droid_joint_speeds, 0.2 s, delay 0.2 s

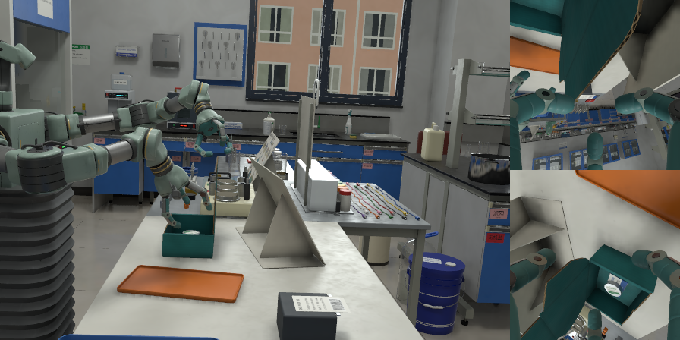R joints 89 48 -81 101 102 -75 -87, 609 -182 1022, 46 36 -81, -87 37 -32, 96, tips 0 -57 147, 47 27 147, -49 28 147. L joints 98 21 -73 66 121 -82 -60, 684 25 1159, 37 -57 -73, 67 71 -22, 48, tips 0 32 133, 28 -16 133, -28 -16 133. Torso joints 354. Base. Camera 704 -1581 1389, 6 98 -17, 100 -5 5

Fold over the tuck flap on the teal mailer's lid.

[-0.23, -0.11, 0.02, -0.26, 0.34, 0.11, -0.14, 0.44, 0.000, 0.027, 0.000, -0.011, -0.004, 0.000, 0.011, -0.006, 0.000, 0.00, 0.00, 0.00, 0.00, 0.00, 0.00, 0.00, 0.66, 0.000, 0.000, 0.000, 0.000, 0.000, 0.000, 0.000, 0.000, 0.000, 0.000, 0.000, 0.000, 0.00]
